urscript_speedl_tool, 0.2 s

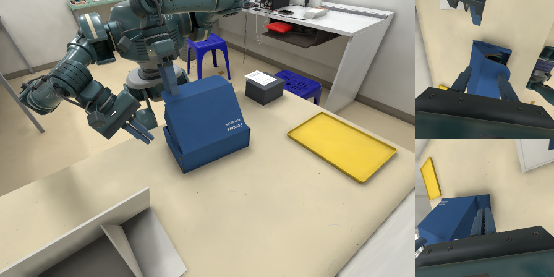R -182 369 411, 55 83 -1, -72 47 -51, 3. L -120 296 527, 16 94 -30, -43 34 83, 58. Base. Camera 518, -4 68 73, 100 7 0

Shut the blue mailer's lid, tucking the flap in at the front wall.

speedl(in_tool([0.170, -0.039, 0.110, 0.40, -0.37, 0.14]), a=5) # right
rq_move(254) # right
speedl(in_tool([0.000, 0.000, 0.000, 0.00, 0.00, 0.00]), a=5) # left
rq_move(121) # left
set_base([0.000, 0.000, 0.00])
